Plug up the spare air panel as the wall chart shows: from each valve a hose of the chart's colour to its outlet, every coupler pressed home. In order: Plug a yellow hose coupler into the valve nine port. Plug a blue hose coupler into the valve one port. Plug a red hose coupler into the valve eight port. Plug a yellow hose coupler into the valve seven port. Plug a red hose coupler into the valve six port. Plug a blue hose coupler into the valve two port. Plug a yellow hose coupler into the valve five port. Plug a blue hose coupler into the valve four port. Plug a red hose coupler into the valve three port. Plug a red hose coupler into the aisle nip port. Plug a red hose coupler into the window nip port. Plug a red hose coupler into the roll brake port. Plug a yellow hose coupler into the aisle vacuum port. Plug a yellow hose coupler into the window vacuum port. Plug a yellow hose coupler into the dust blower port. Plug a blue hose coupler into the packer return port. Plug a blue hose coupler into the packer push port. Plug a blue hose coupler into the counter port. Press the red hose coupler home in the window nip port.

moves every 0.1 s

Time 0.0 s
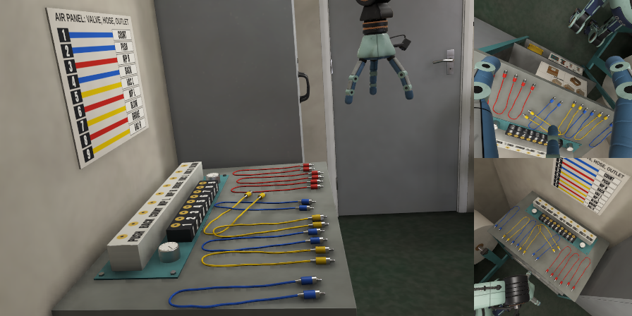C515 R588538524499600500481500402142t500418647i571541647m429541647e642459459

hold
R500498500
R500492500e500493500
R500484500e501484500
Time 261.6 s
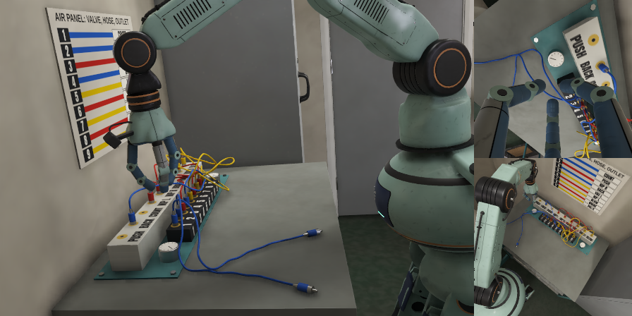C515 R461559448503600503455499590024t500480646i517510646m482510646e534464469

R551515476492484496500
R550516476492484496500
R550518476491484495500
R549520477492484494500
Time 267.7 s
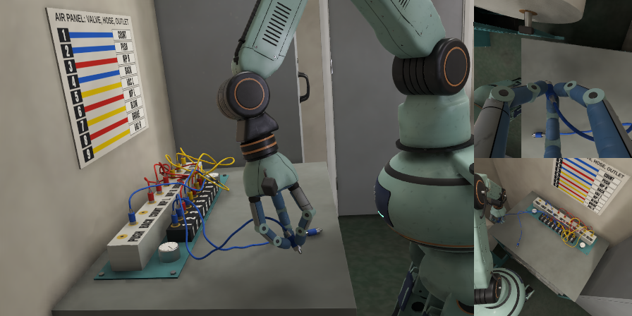C515 R515576417521597487416525548009t500483645i508504645m491505645e550453457

R478467526503474508500i484493490m516491490
R475468530504468510500
R473471533503465511500t500511495m515492491
R471475535501464512500i485493491
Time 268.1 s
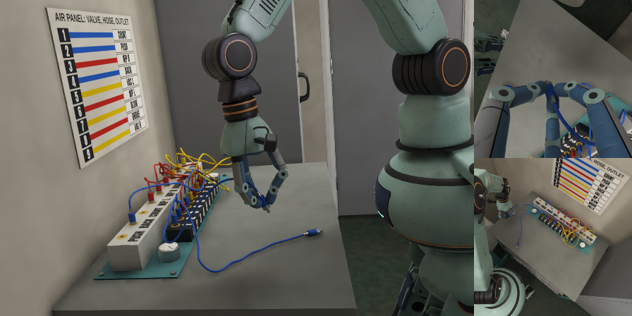C515 R504563431509600498400509504009t500483645i508505645m491505645e556446464

R469481535499465511500
R466485535498465511500
R464489531497467510500
R464492524496470509500
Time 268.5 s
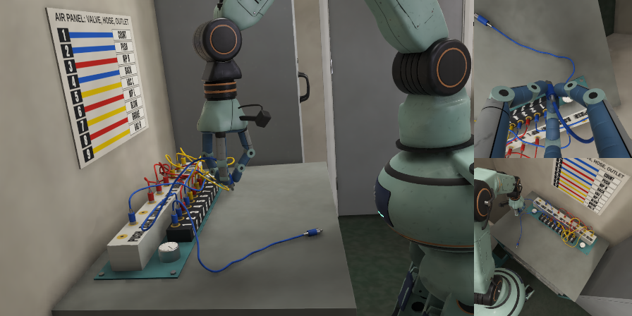C515 R489557446494600495411493454009t500483645i508505645m491505645e558442473

R463494517495472508500
R462496512495473507500
R458498507494473507500
R454499504493474506500
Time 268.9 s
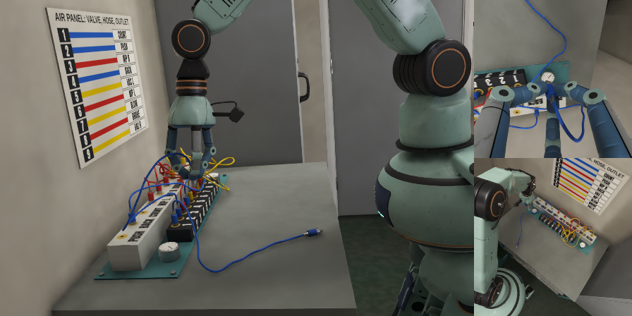C515 R472555450488598483438479424009t500483645i508505645m491505645e551446477

R448501500494479504500
R443504496496486503500
R444512495498494502500
R447521496i486494492
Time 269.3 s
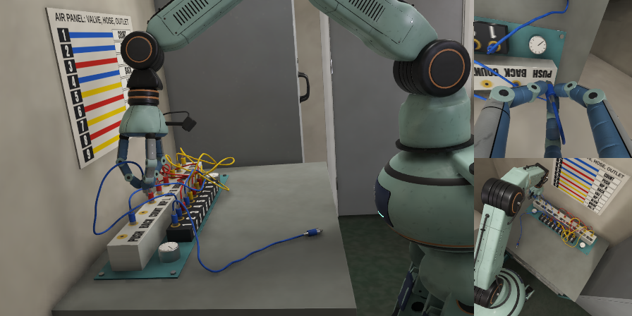C515 R447558450489596476453474415009t500483645i508505645m491505645e535461478

R457528498500500501500
R469533500i486492491
R480531501
R489525501
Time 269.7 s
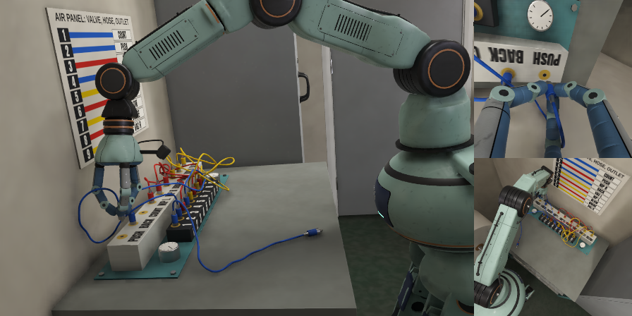C515 R435571450489596476454474415008t500483645i508505645m491505645e522480477

R495514501
R499505501
hold
hold
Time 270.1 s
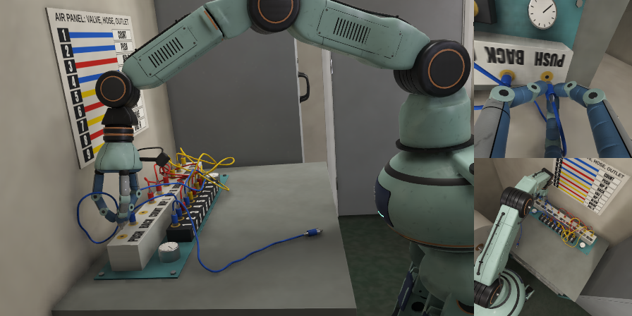C515 R434574451489596476454473415008t500483645i508505645m491505645e521482477

R499505497502500499500
R498510496504500498500
R499509497
R500505499
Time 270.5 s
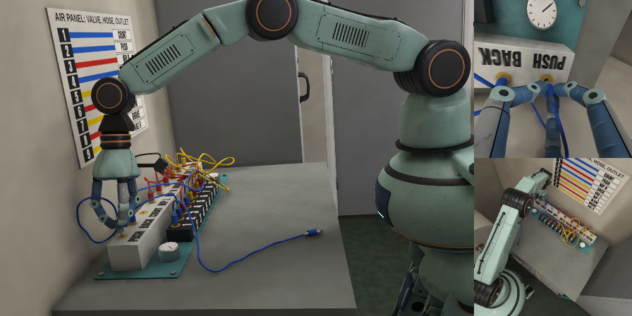C515 R434577449491597479453477415008t500483645i508505645m491505645e520486476

R500504500
R500504500
R500503500
hold
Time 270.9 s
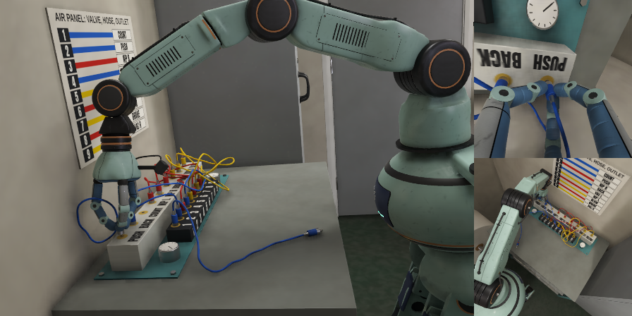C515 R434578449490597479453477415008t500483645i508505645m491505645e520486476

hold
R500506499t500514493i482490488m518490488
R500511499t500522488i474485479m526485479
R500514499t500523487i473484478m527484478
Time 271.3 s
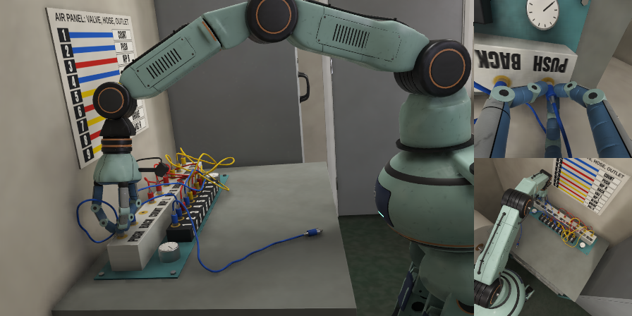C515 R434579449490597479453477415007t500484645i507505644m492505644e519487475

R500515499i473484477
R499512499
R499511498i474484478
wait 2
R499506499t500511495i486491491m515491491
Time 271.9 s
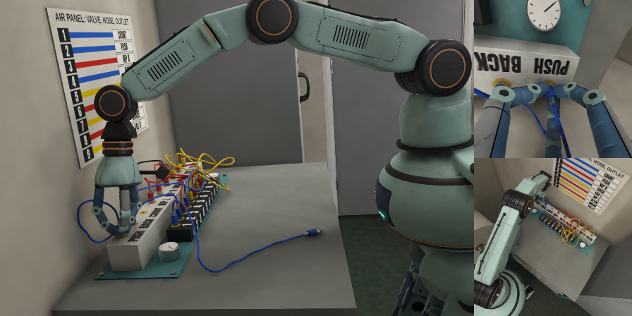C515 R434580450490597479453477415007t500484645i507505644m492506644e519488475

R500502499t500499500i499500500m501500500
R500501499t500498500i502501500m498501500
R500500500t500498500
R500495501
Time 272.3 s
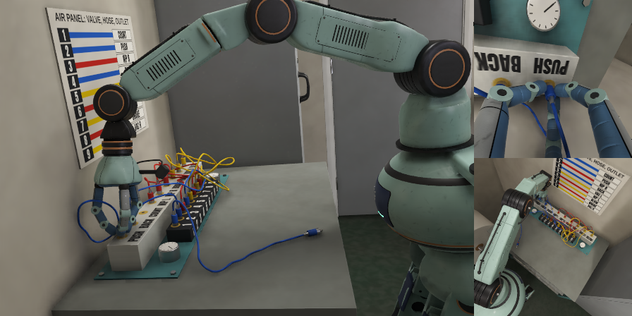C515 R434580450490597479453477415012t500482645i509506644m490507645e519487475

R500491502
R501493501
R501497501t500501500
Rt500503500
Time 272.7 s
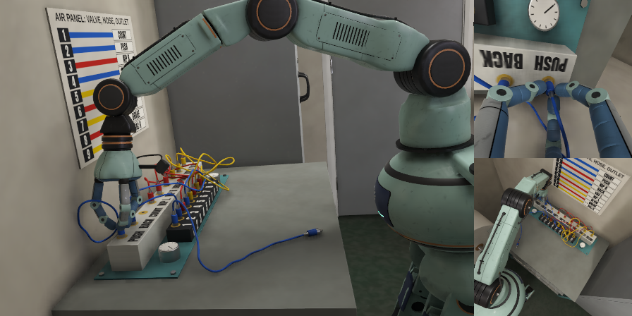C515 R434578450490597479453477415013t500481645i509506644m489507645e520485476

R500500500
R500499500t500498500i506503500m494503500
R501490502t500495500i509505501m492504501
R502479505t500493501i509505502m491504502
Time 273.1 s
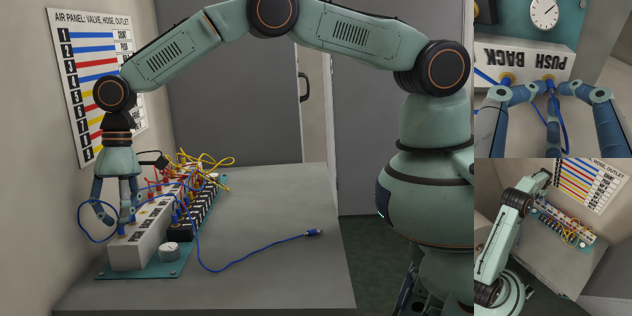C515 R434574451490597479453477415021t500480645i515509645m484510645e520484476

R503469507i507503502
R503464508
R503462508i503501501
R503464508
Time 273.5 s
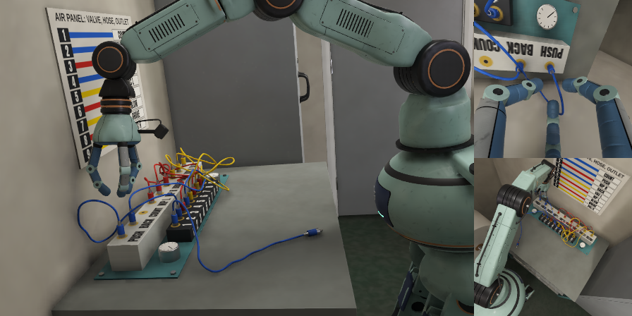C515 R436558454490597479453477415030t500476646i520511646m480512646e524476478

R502471507
R502479505m499500500
R501489502
hold
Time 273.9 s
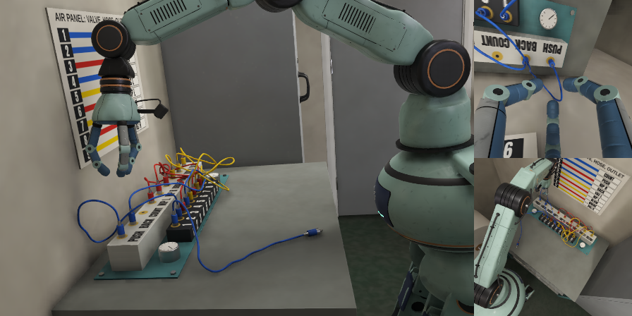C515 R437551456490597479453477415031t500476646i521512646m480512646e527472479

hold
hold
R512500501t500504500i497498500m503499500
R525500502501501499500t500505498i493496497m507496497
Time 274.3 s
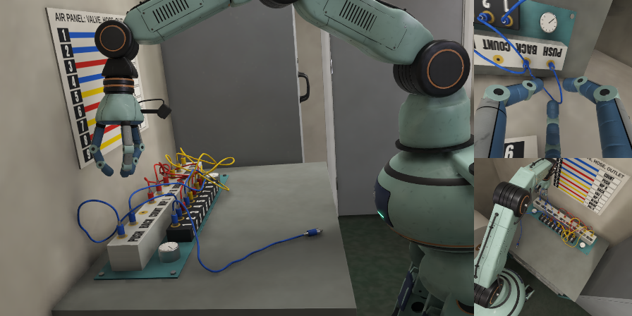C515 R440551456491597479453477415029t500478646i520511647m480511646e528470480

R536500504503504499500t500503500i497498500m503499500
R544502504504507498500t500506497i491495496m508495496
R551503505507511496500t500500502i501501502m499501502
R556505506509514494500t500504499i494497498m506497498
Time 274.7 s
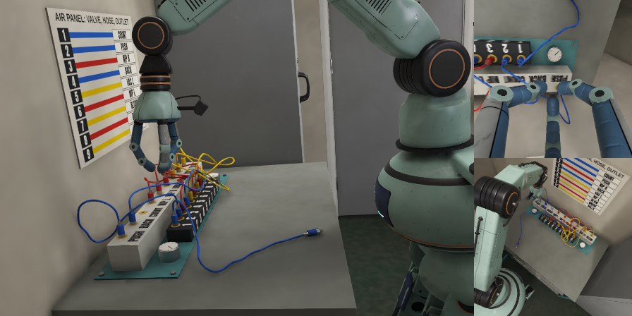C515 R460552458492599488441486420018t500482645i514508645m486508645e541455479

R557508505509515493500t500496502i504502502m496502502
R557511505509516492500t500498501i503502501
R556514505509517491500
R554518505509516491500
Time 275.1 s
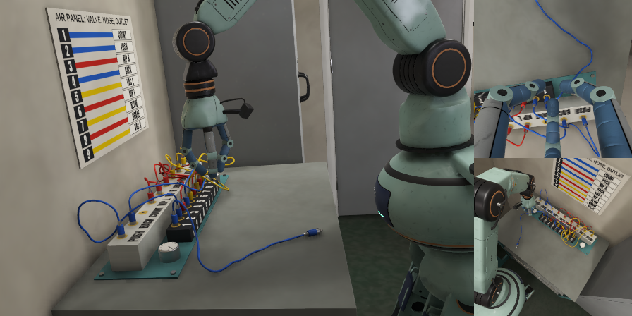C515 R486558460502600501423503437023t500480647i517510646m483510646e552446477

R552523505508516490500m499501501
R552528505507517490500
R547532506506516490500
R542536505505515490500
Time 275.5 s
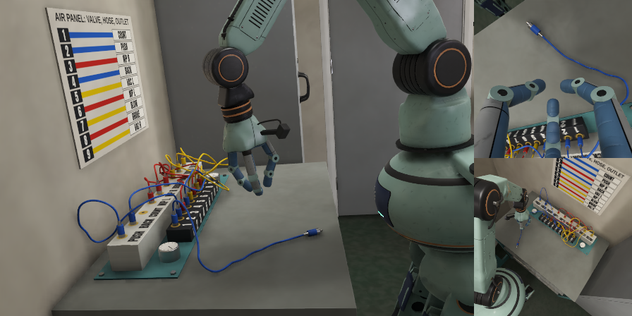C515 R508571462518598508411520458025t500480647i517510646m482510647e553445475

R534536504504511492500
R527533503502507495500
R520528502501504497500
R513522502
